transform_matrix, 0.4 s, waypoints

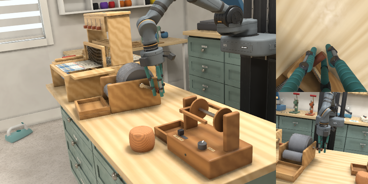R 599 40 82, -12 2 -99, 14 99 1, 31. Camera 1233 1173 479, -40 -87 -29, -89 44 -9
matrix: -0.982 0.140 -0.123 0.599 0.139 0.990 0.023 0.040 0.125 0.005 -0.992 0.082; gripper: 0.031

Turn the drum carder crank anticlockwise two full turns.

matrix: -0.987 0.146 0.073 0.595 0.146 0.989 -0.011 0.039 -0.074 0.000 -0.997 0.095
